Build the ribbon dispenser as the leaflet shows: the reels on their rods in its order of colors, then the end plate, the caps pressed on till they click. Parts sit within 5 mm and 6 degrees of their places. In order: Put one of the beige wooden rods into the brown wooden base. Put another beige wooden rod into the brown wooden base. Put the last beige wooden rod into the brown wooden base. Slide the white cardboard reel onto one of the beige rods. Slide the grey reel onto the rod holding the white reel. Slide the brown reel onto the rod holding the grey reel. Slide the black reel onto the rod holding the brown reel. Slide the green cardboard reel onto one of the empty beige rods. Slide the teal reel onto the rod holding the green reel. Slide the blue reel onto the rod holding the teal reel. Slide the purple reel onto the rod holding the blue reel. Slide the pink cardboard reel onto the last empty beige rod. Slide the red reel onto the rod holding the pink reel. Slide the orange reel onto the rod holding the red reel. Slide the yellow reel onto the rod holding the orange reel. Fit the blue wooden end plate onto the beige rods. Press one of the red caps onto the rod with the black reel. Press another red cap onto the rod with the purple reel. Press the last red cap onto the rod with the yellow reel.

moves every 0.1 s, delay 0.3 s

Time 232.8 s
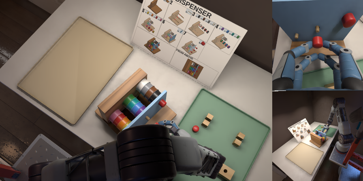C569 R525760311445563555571501570019t518483646i518518646m482507644r482494644e509641269

R490502509501501501500
R492501508
R494500507
R493500507
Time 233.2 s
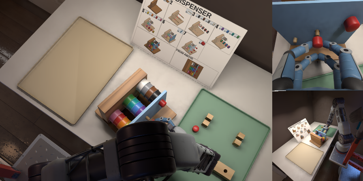C569 R521761314445562556572501569019t518483646i518518646m482507644r482494644e509641271

R493500507
R493500507
R494500506
R495500504
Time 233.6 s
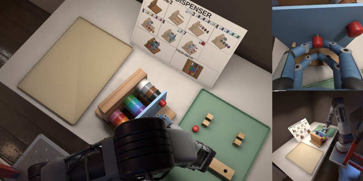C569 R518761317445561557572501569019t518483646i518518646m482507644r482494644e508641273

R497500503
R498500502
hold
hold
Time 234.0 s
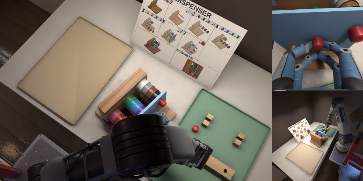C569 R517761319445561557572501569017t518484646i518517646m482507644r482494644e507640274

hold
R499500501t501503499i500494498m500498499r500502499
R500500500t500499500i500499500m500499500r500501500
Ri500501500m500501500r500499500
hold
Rt500499500i500501500m500502500r500498500
Ri500502500
Rt500495500i500506500m500506500r500494500
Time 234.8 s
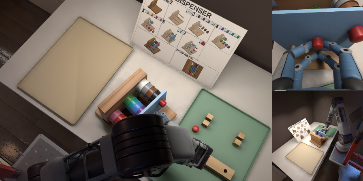C569 R517761319445561557572501569020t518482646i518518646m482508644r482493644e507640274

R500500499t501490500i500511500m500514501r500486501
R502500497t501485500i500516500m500518502r500481502
R505500495i500511500m500516502r500484502
R510499491499502500500t500496500i500504500r500490501
R514498487497503500500t500502501i500498501m500505501r500495501
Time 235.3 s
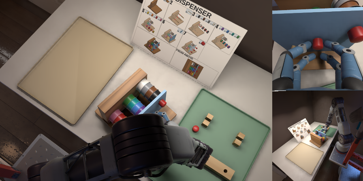C569 R517761319445561557572501569035t518475646i518526646m482517645r482484645e507640274

R515498485493506500500
R514499487489508500500
R513499489486511499500m500501500r500499500
R513500492484512499500
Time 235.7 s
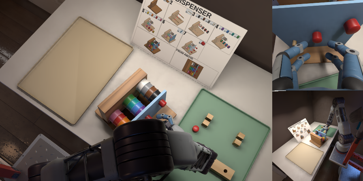C569 R521760315447563557574503567048t518469647i518532646m482529646r482471646e508640271

R513500494484513499500
R513500496484513499500
R513499496484512499500
R514499498484512499500
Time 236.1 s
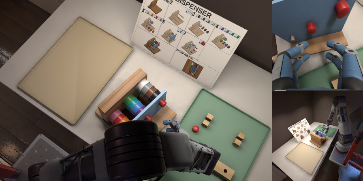C569 R527761310456574550584515553045t518470647i518531647m482530647r482470647e504637270

R515499499484513499500
R514500499484513500500
R514500500484513500500
R515500501484513499500
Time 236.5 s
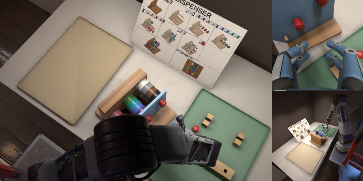C569 R533761308465585539592523532045t518470647i518531647m482530647r482470647e499634272

R514499503484512499500
R515499503484512499500
R514500503484513499500
R514500503484513499500
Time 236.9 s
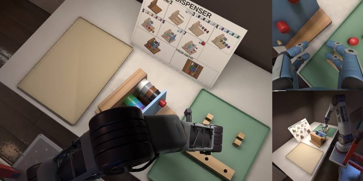C569 R539761308471592525596528509045t518470647i518531647m482530647r482469647e497633275

R514501504484513500500
R515501505484513500500
R515501505484513499500
R514501505484512499500
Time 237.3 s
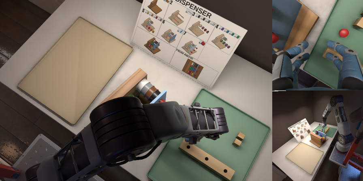C569 R545761309475596508595526485045t518470647i518531647m482530647r482469647e498634280

R514501506484512499500
R514501506484513500500
R514501506484513500500
R514502506484512499500
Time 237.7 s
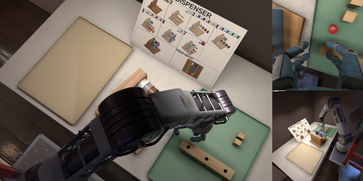C569 R551761310475596490591520463045t518470647i518531647m482530647r482469647e501639287

R513502507485511499500
R511502506487510499500
R508502504490508499500
R505502502494505500500
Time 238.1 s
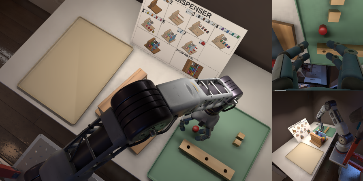C569 R557762312473592473582508444045t518470647i518531647m482530647r482469647e507646294

R502501501497502500500
R501501500499501500500
hold
hold
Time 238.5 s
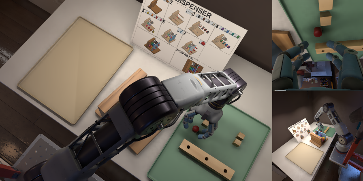C569 R560762313470588464576500435045t518470647i518531647m482530647r482469647e511653299

R500505500t500503500i500498500m500498500r500502500
R500512500t500506500i500495500m500495500r500505500
R500520499t500506500i500495500
R500523499t500506500i500495500m500495500r500505500
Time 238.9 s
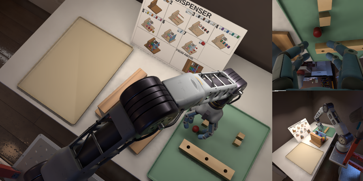C569 R560763314470588464576500435044t518470647i518531647m482530647r482470647e512654299

R500520499t500506500i500495500m500495500r500505500
R500513500t500506500i500495500m500495500r500505500
R500506500t500506500i500495500m500495500r500505500
Rt500506500i500495500m500495500r500505500
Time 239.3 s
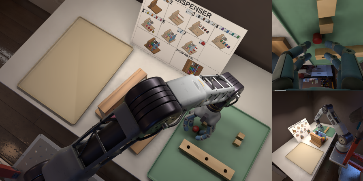C569 R560770313470588464576500435032t518477647i518525647m482525647r482475647e514657300

Rt500501500i500499500m500495500r500505500
Rt500500499m500495500r500505500
Rm500495500r500505500
Rm500495500r500505500
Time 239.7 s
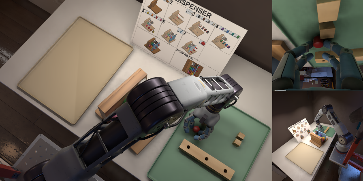C569 R560773313470588464576500435023t518483647i518522647m482519647r482481647e515658301

Rt500504499i500495498m500497499r500503499
R500496500t500508497i500488496m500491496r500509496
R500491500i500489497m500493497r500507497
R499484499502498500500t500507498r500505498
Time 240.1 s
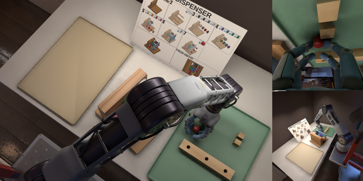C569 R560773313470588464576500435024t518482647i518522647m482513647r482486647e515658301

R497480499504497500500m500499500r500501500
R494480497508494501500t500506498
R490484496512492501500t500506498i500491497
R487489494515490501500t500505498i500492498m500501500r500499500
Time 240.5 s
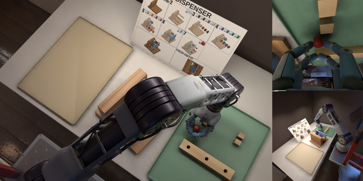C569 R559767313471589466577501437021t518484647i518520647m482507644r482493644e512654299

R485493493516490501500
R484497492516489501500t500506498
R483497492517489500500i500491497m500499500r500501500
R483498492517489500500t500507498i500490497
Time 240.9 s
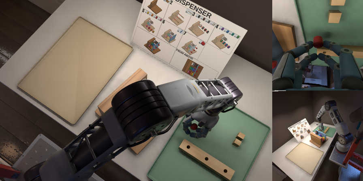C569 R555762311473594480585514449021t518483647i518520647m482508644r482492644e506644292

R483499492517489501500i500489496m500497499r500503499
R484500492516489501500t500508497i500488496
R483500492516489501500t500507497i500489496r500502499
R483500492516489501500t500507498i500490498m500499500r500501500
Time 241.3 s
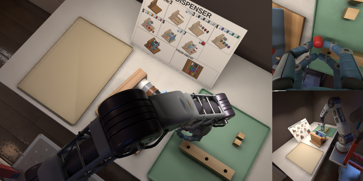C569 R548762309474597497591523465021t518484647i518520647m482508644r482492644e501638286

R483501492516489501500t500506498i500491498r500500499
R483502492517489501500r500500499
R483502493517489501500i500491497m500501500r500499500
R484502492516489501500t500505498i500492497
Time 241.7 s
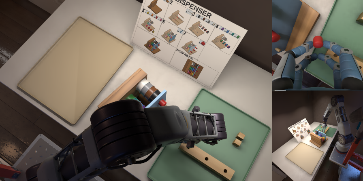C569 R541762306472595515594530486021t518484647i518520647m482507644r482493644e498634279

R484502492516488501500r500499501
R484503493517488501500
R483503493517489501500t500507498i500491498m500499500r500501500
R483504493516489501500i500490497m500498499r500503499
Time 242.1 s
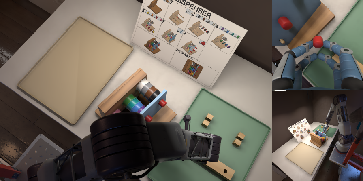C569 R534762304467589532594532509021t518483647i518520647m482508644r482492644e498633273

R483504493516489501500t500508497i500489497
R483504494517488501500t500507497
R484504494517489500500t500506498i500491497m500500499r500500499
R484505494516489500500t500505498m500501500r500499500
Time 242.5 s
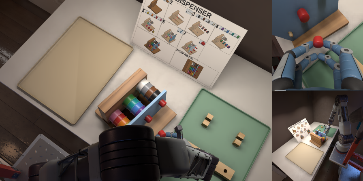C569 R526764301459578548590527534021t518484647i518521647m482507644r482493644e502635266

R484505494516489501500
R483505495517488502500t500506498i500490497m500499500r500501500
R484506495517488501500t500508497i500489496m500497499r500503499
R485506496515489501500i500488496
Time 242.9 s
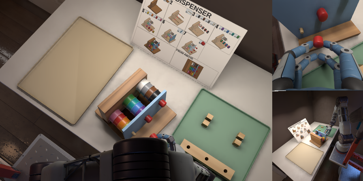C569 R520765299452567557584518551021t518484647i518520647m482508643r482492644e507639263

R488506497513491501500
R491505499510494501500i500489497
R494504500506496500500
R497502500503498500500
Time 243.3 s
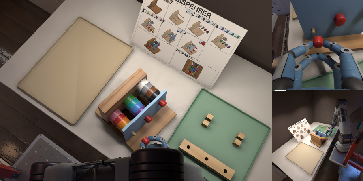C569 R513767298440551562574504567020t518484647i518520646m482507643r482493643e516648259

R499501500501499500500
hold
hold
R499500502
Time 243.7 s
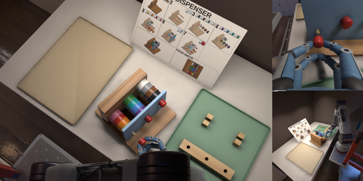C569 R511768297438546563571500570020t518484646i518520647m482507643r482493643e519650258

R496501504
R492503507501500501500
R490503509501501501500
R490503510
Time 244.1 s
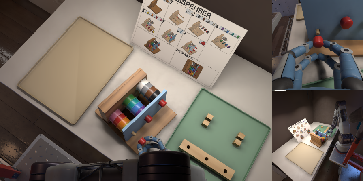C569 R511768298438547563571500570020t518484646i518520647m482507643r482493643e519650259

R492501508
R492501508
R492500508
R493500508
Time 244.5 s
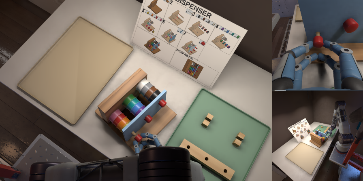C569 R507769302438546564572500570020t518484646i518520647m482507643r482493643e519650261

R493500507
R494500506
R496500504
hold
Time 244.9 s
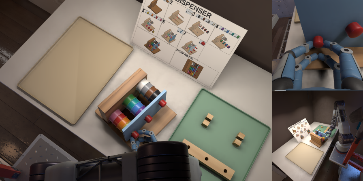C569 R504769305438546564572500569020t518484646i518520647m482507643r482493643e518650263

hold
R499500500t500503499i500495499m500499500r500501500
R500500499t500499500i500500501m500499500r500501500
Ri500501500m500501500r500499500
hold
Rt500499500i500501500m500502500r500498500
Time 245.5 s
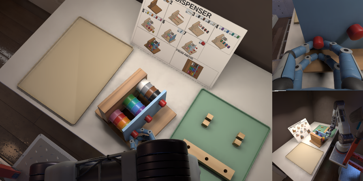C569 R503769306438546564572500569018t518485646i518519646m482507644r482493644e518650264

Ri500501500m500502500r500498500
Rt500495500i500505500m500506501r500494501
R501500500t500491500i500511500m500514502r500486502
R503499498t500489500i500515499m500518502r500483502
R505499495t500488501i500514500m500518502r500482502
R510496490t500489500i500511500m500517501r500483501
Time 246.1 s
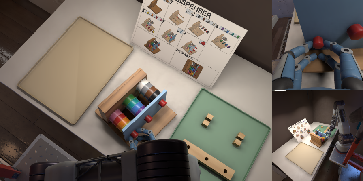C569 R503769306438546564572500569024t518481646i518521646m482510644r482490644e518650264

R515491485t500491500i500507500m500513500r500487500
R520480480i500503500m500508500r500492500
R521470479i500500501
R518463481i500498500
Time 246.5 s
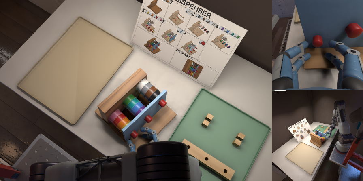C569 R506768303438546564572500569056t518466647i518538646m482533646r482468646e518649261

R514463486i500498500
R509471491
R504481495
R501491498
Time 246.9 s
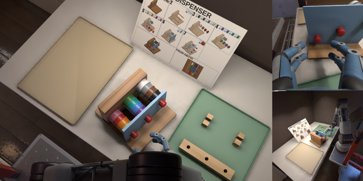C569 R513757295438546564572500569061t518462646i518539647m482538646r482462646e512643257

hold
hold
hold
hold
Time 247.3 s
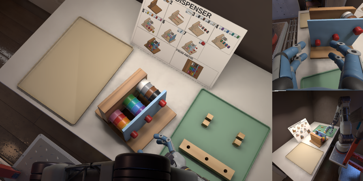C569 R516748293438546564572500569060t518462646i518538647m482538646r482462646e507639256

hold
hold
hold
hold
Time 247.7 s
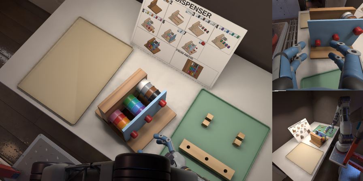C569 R516748293438546564572500570060t518462646i518538647m482538646r482462646e507639256

hold
hold
hold
hold
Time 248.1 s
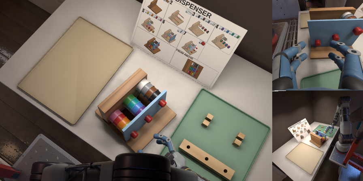C569 R516748293438546564572500570060t518462646i518538647m482538646r482462646e507639256

done
